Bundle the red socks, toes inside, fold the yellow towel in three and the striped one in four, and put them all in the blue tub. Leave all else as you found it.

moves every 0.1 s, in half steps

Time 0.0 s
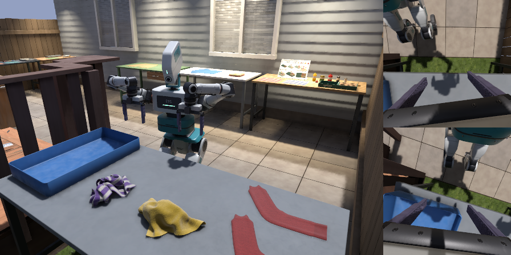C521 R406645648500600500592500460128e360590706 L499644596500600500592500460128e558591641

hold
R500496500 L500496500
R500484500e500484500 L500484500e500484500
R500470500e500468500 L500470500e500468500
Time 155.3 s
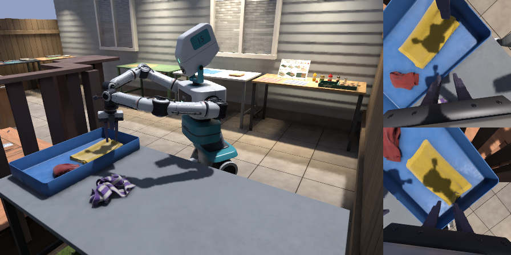C521 R375649628498600499488501599038e418568690 L388649578491600502592507538037e463590550

B503500578
B503500576
B503500573
B503500568
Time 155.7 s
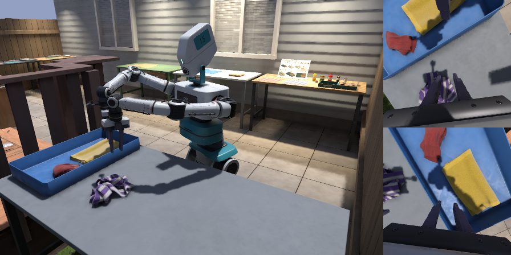C521 R380649588499600498462501593038e407568663 L405649544491600499579507561037e483590537

R500500503 B503500563
B502501556
L499500501 B502501548
B502500540
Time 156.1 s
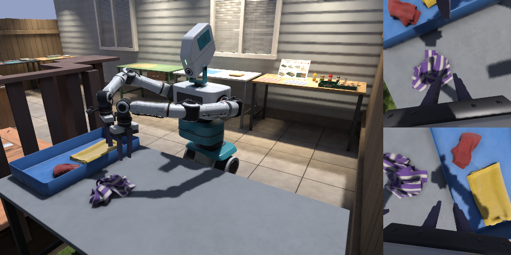C521 R389649565499600498448501585038e403568641 L421649526491600498568507573037e499590531

R499500501 B501500532
L499500501 B501500523
B501500513
R499500501 L497500503
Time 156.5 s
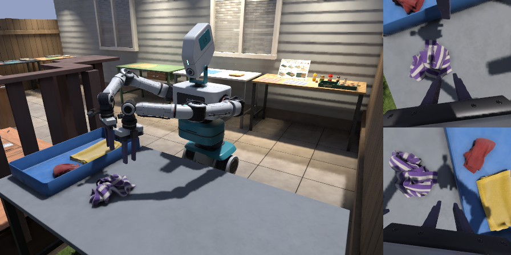C521 R393649557499600498443501582038e402568632 L427649519492600497564507577037e506590529

hold
hold
hold
hold
hold
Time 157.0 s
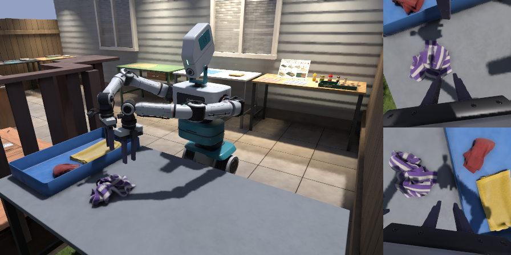C521 R392649557499600498443501582038e402568632 L426649520492600497564507577037e506590530

R496508487 L500508500500498500500
R491520473 L500518500500496500500
R485534451501500499500 L499534499501492501500
R477544434 L499544499503490503500
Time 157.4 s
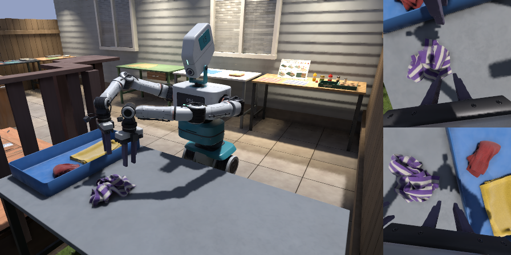C521 R390654549500600498443501582038e403572626 L426654520491600497560507579037e506592529

R476552424498498504500 L500548497508488509500
R476552424493498510500 L499550499513488518500
R476548427487500512500 L500546500519490523500
R477544434482500513500 L500540500522492526500
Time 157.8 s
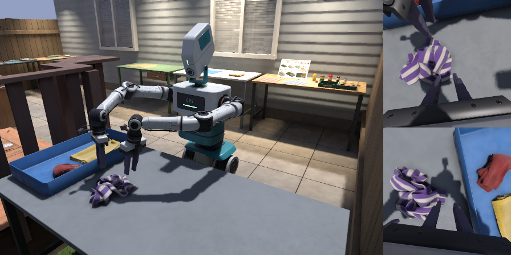C521 R385665533494600492442503582038e409584611 L426665520478597507553506585037e514600522

R484534450485500514500 L500530500517494522500
R489520467490500509500 L499520501511496515500
R494508484 L499510501
L500504500503500503500
